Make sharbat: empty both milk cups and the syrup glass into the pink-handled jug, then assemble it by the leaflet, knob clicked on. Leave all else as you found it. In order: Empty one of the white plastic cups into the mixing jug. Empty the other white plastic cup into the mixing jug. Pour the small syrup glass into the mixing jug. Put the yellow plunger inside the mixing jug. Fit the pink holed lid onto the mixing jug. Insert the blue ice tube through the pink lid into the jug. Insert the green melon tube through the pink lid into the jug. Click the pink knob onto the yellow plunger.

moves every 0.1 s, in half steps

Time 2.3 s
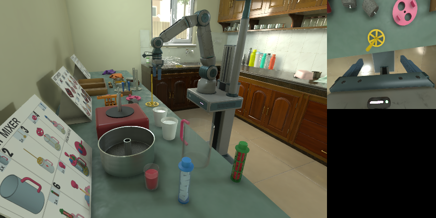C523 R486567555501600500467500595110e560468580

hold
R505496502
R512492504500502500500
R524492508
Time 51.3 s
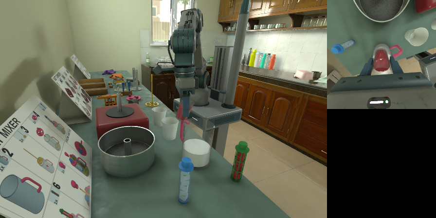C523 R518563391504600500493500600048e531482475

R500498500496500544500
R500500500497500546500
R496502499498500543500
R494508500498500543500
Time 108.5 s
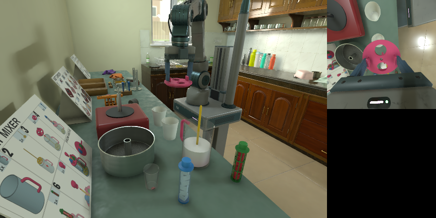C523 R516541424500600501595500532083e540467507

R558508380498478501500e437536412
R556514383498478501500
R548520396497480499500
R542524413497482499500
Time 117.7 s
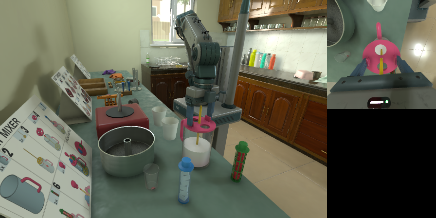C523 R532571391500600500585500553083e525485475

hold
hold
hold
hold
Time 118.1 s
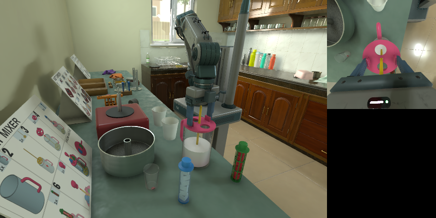C523 R532571391500600500585500553083e525485475

hold
hold
hold
hold
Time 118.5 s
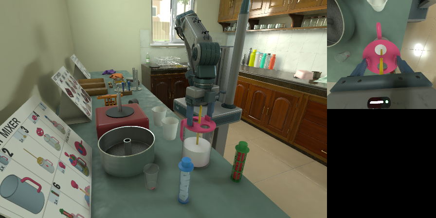C523 R532571391500600500585500553083e525485475

hold
hold
hold
hold
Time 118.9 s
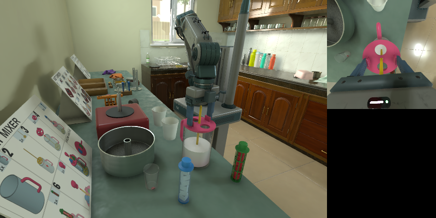C523 R532571391500600500585500553083e525485475

hold
hold
hold
hold
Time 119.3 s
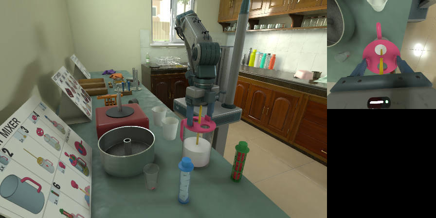C523 R532571391500600500585500553083e525485475

hold
hold
hold
hold
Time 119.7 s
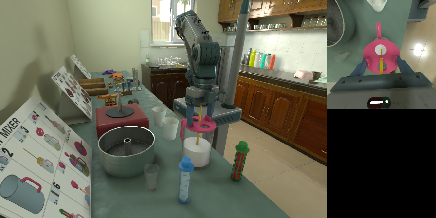C523 R532571391500600500585500553083e525485475

hold
hold
hold
hold
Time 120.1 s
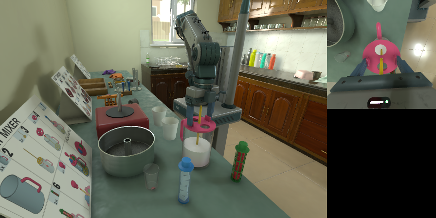C523 R532571391500600500585500553083e525485475

hold
hold
hold
hold
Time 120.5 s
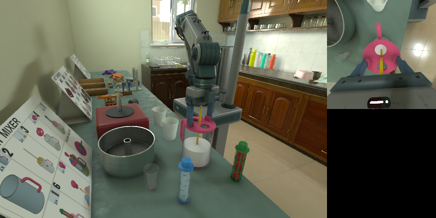C523 R532571391500600500585500553083e525485475

hold
hold
hold
hold
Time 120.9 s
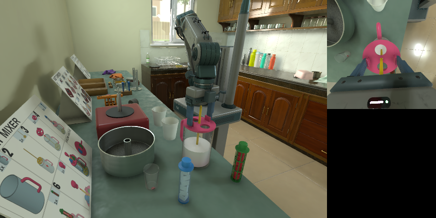C523 R532571391500600500585500553083e525485475

hold
hold
hold
R498500501500500500527
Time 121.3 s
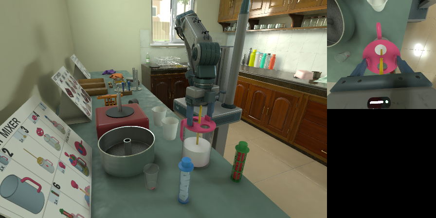C523 R532571391500600500585500553083e525485475

hold
hold
hold
hold
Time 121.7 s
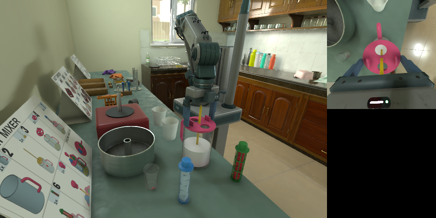C523 R532571391500600500585499553110e524485475

R500492500
R500480500
R499462498501492502500
R497444492503482501500
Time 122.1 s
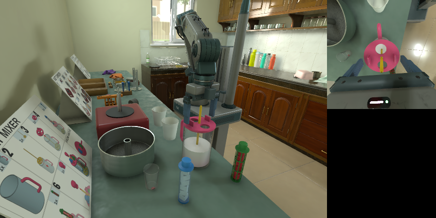C523 R532567391500600501584500555110e525484476

R493434487505466502500
R489432481506450504500
R484438474507440508500e491520475
R482448468505434509460
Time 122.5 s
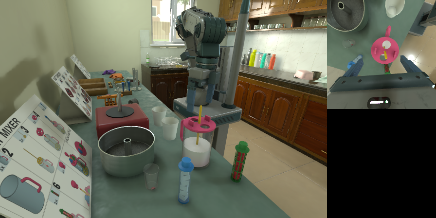C523 R530553387496600504562500579110e525486473

R482462462505432509460
R482470455503430509460
R481480447503430509479
R479490441501430510500
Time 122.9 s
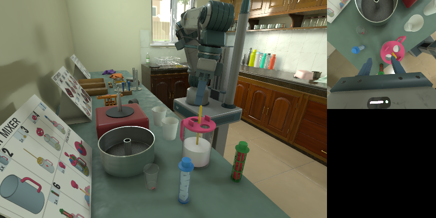C523 R526547378488599502516500599053e525492465

R480502437500430511500
R481512433500430511500
R483522432499430509500
R481530433496430508500e494548464
